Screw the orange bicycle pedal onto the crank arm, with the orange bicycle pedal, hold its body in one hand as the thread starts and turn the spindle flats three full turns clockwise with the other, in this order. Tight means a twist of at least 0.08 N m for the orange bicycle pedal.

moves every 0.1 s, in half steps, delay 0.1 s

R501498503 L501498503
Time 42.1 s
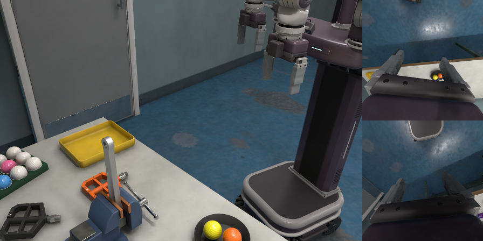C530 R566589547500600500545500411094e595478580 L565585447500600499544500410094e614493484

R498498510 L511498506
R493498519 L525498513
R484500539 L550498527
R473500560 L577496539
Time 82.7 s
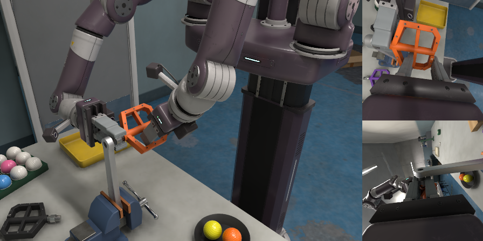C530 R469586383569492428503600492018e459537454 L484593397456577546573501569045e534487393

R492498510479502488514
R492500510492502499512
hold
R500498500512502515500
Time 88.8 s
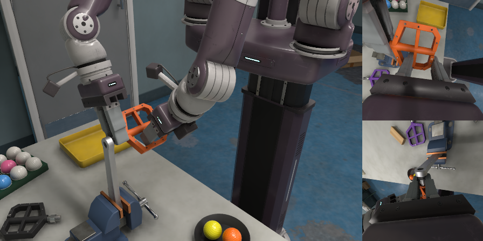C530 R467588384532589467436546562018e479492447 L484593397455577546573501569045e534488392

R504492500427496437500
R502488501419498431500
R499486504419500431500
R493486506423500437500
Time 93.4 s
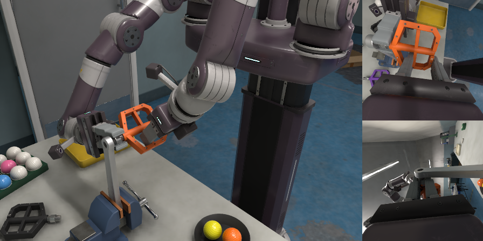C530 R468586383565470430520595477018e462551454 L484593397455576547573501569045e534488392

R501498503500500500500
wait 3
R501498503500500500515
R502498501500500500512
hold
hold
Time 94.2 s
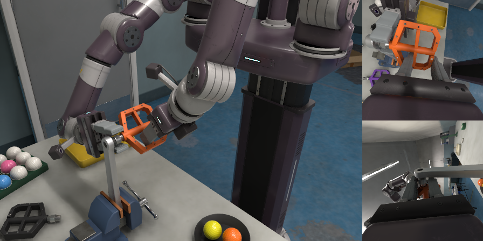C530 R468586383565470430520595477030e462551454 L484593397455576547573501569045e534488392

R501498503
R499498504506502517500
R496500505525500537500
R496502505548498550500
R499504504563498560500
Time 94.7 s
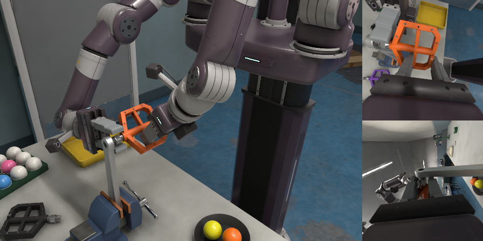C530 R468586383568484428507599485030e459542455 L484593397455576547573501569045e534488392

R503504503574496570500
R503506503583496576500
R500506506583496576500
R497502508577496573500
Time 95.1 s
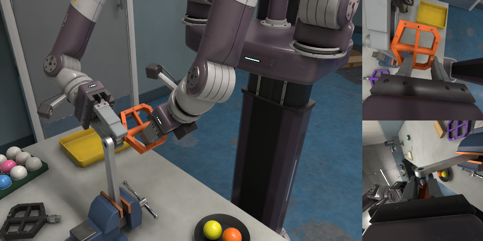C530 R468588384559553439460585535030e465507453 L484593397455577547573501569045e534488392

R494498504569498568500
R493498502558498558470
R493496502540500541500
R496498500518500520500
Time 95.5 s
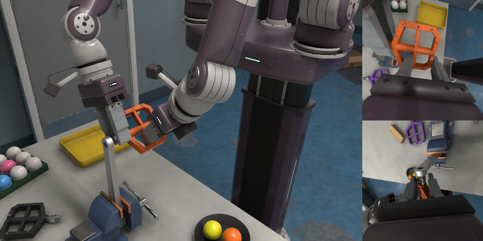C530 R467588385523595477430533564028e481492446 L484593397455576547573501569045e534488392

R499500504
hold
R501500503487496489500
R504500501466496470500
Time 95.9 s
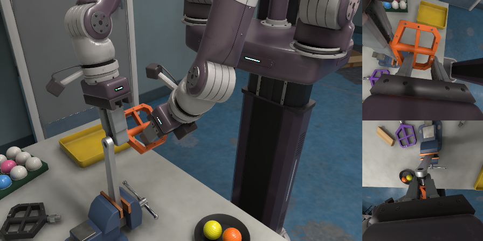C530 R467588384515598485430522568018e483492444 L484593397455577546573501569045e534488392

R506498500447496453500
R506496500436496442500
R504492501429496438500
R501488503421498432500
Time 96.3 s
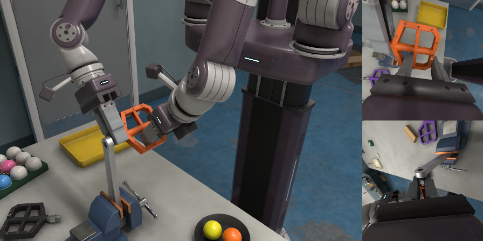C530 R468588384545576453445565552018e472497450 L484593397456577546573501569045e534487392

R499486504419500430500 L500498500
R495486507423500437500
R495490509430502442500
R493492508440502450500
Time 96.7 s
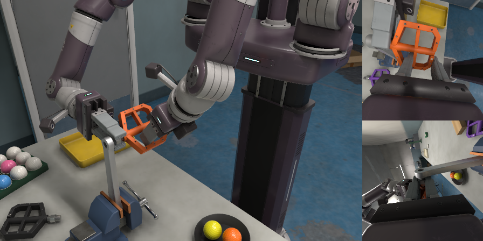C530 R468587383569508428491600503019e459528454 L484593397456577546573501569045e534487393

R494496511458502469500
R494498511479502488515
R494500511492500499512
hold
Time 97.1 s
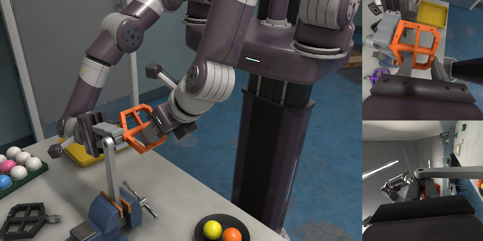C530 R468586383565469431518595475030e462552455 L484593397456577546573501569045e533487393

R500498500510500514500
R503500497533500531500
R503502499552500549500
R502502501562498562500
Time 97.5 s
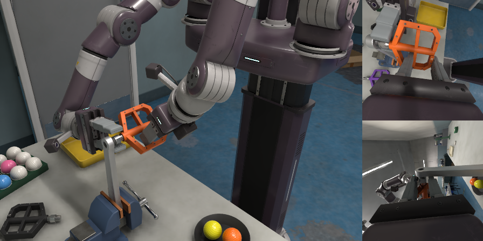C530 R467586383568484428507599485030e459543455 L484593397455576547573501569045e534488392

R504502501572496570500
R503504503583496576500
R500504506583496576500
R497502508577496573500
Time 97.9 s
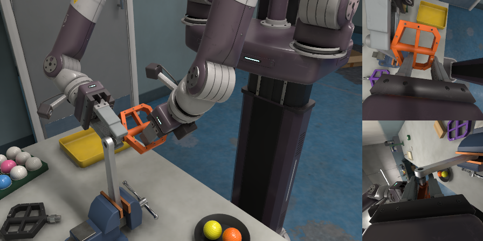C530 R468588384559553439460585534030e465507453 L484593397455577547573501569045e534488392

R494500504569498566500
R495496502559500558470
R496496500540500542500
R497498501
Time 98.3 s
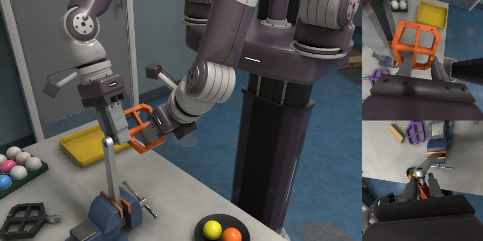C530 R467588385523595477431532564031e481492446 L484593397455576547573501569045e533488392

R499500502504500506500
R499498502
hold
hold
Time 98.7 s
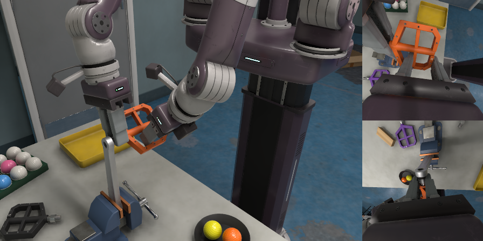C530 R467588384514598484429521567019e484492444 L484593397455576546573501569045e534488392

R503500503488496487500
R504500501467496469500
R506498502448496451500
R506494502436496442500
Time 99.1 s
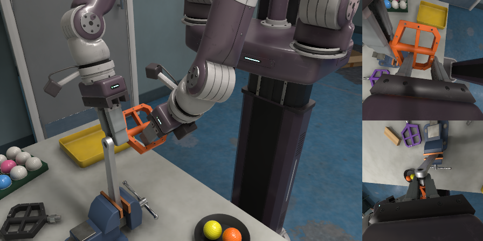C530 R467588384526593473433537564018e480492446 L484593397455577546573501569045e534488392

R506490502429496438500
R503486503421498432500
R499486504418500429500 L500498500
R495486507422500435500
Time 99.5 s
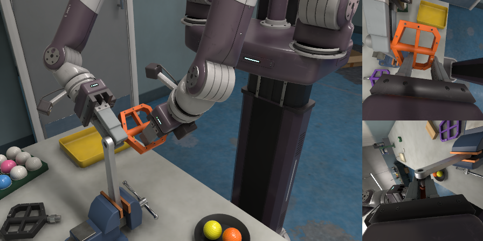C530 R468588383562545435467589530018e463510453 L484593397455577546573501569045e534487392

R495490509432502443500
R494492511441502452500
R493496512458502469500
R493498512479500488500
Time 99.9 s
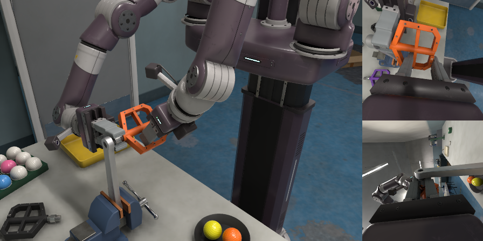C530 R469586382567479429512598483018e460546454 L484593397456577546573501569045e534487393

hold
hold
hold
R499498504500500500500
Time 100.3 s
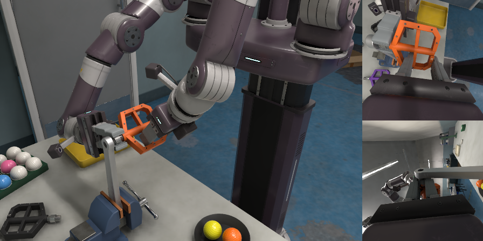C530 R468586383565470430518595476018e462552455 L484593397456577546573501569045e533488393

hold
hold
R499498504
R501498503500500500500
hold
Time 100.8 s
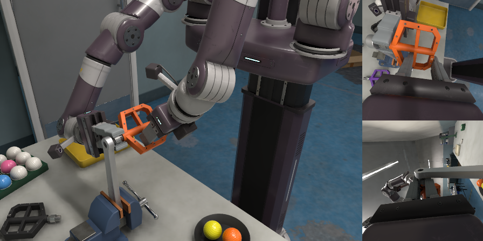C530 R468586383565471430518596477018e462551455 L484593397455576546573501569045e534488392

hold
hold
R501498503499500502515
R501498503499500502512
hold
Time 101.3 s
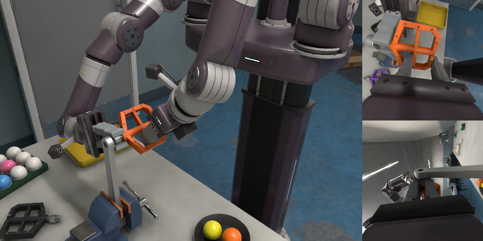C530 R468586383566471430519596478024e462551455 L483593397455576547573501569045e534488392

hold
R502498501499500502500
R499500504510500519500
R496502505532500540500
R496502505553500554500
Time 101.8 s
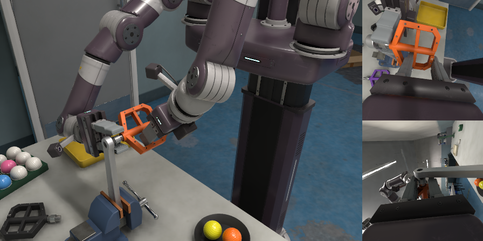C530 R468586383567477430513597480030e461548455 L484593397455576547573500569045e534488392

R500502504566498563500
R503504503576496571500
R500506504585496576500
R499504508583496576500
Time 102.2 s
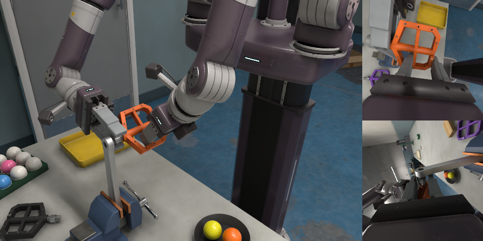C530 R468587384563539433469592525030e462513454 L484593397455576547573500569045e534488392

R495500507575496573500
R494498504566498565500
R493496502554498554470
R493498502532500533500
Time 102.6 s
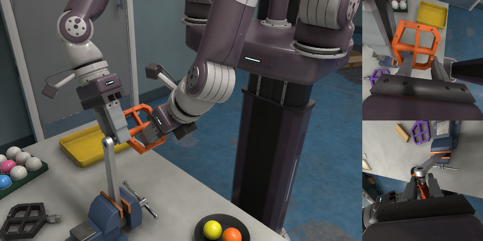C530 R467588385529591471433541562030e479493447 L484593397455576547573501569045e533488392

R496500505513500516500
hold
R500502504498496499500
R503502503481496482500
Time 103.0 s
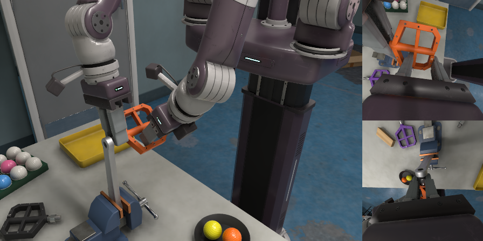C530 R467588384514598485430521568018e484492444 L483593397455576547573501569045e534488392

R506500502461496462500
R508498503445496448500
R506494502434496441500
R506492502426496436500
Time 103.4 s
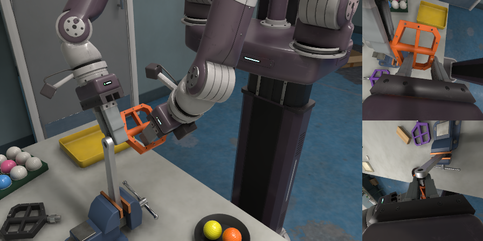C530 R467588384538583460440556558018e475495449 L483593397455577546573501569045e534488392

R503488503419498430500 L500498500
R499486504421500432500
R495488507425500438500
R495490509434500443500
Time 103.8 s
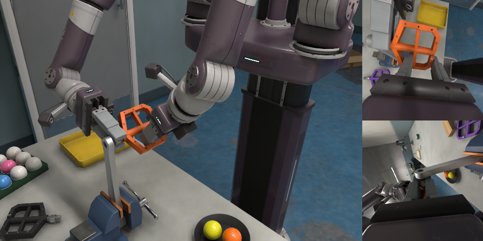C530 R468587383567522429482598513019e460522454 L483593397456577546573501569045e534487393

R494494511444502456500
R493496512464502476500
R493500512484502492514 L500498500
R496500511491500497512
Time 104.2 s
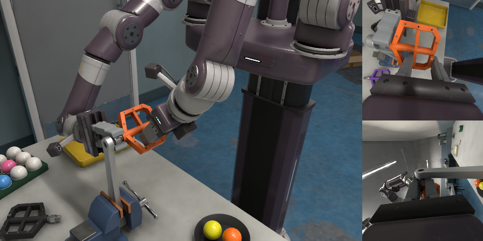C530 R468586383566472430516596477018e461550455 L483593397456577546573501569045e533487393

R500500506496498500500
R503496499516498519500
R503498497537500537500
R503500499555500552500
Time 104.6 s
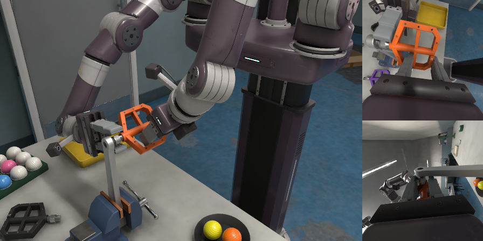C530 R467586384567477429512597479030e460548455 L483593397455576547573500569045e534488392

R501504503566498563500
R503504503576496571500
R502506505583496576500
R500504506583496576500
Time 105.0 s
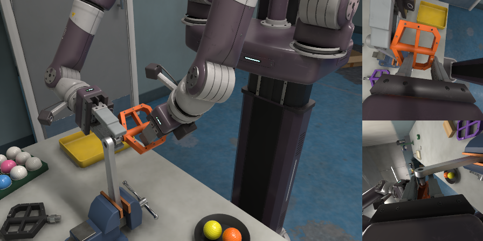C530 R468588384563539433469592525030e462513454 L483593397455576547573500569045e534488392

R495500507576496571500
R494498504566498565500
R493496502554498556470
R495496502534500536500
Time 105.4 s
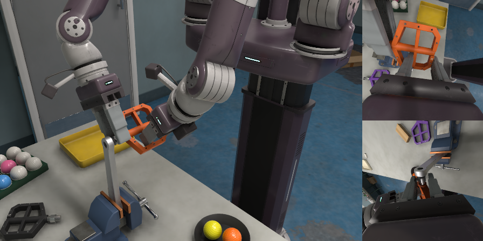C530 R467588385529591471433541562031e478493447 L483593397455576547573500569045e533488392

hold
hold
R500500504498496499500
R503500503481496482500
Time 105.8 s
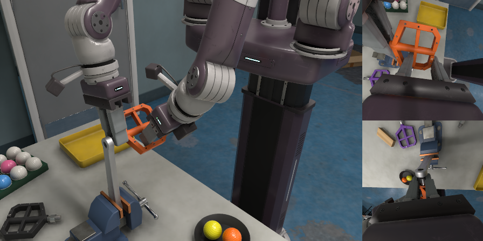C530 R467588384515598484430521568018e484492444 L483593397455576546573501569045e533488392

R506500502461496462500
R508498503444496449500
R508494503434496441500
R506490502426496434500
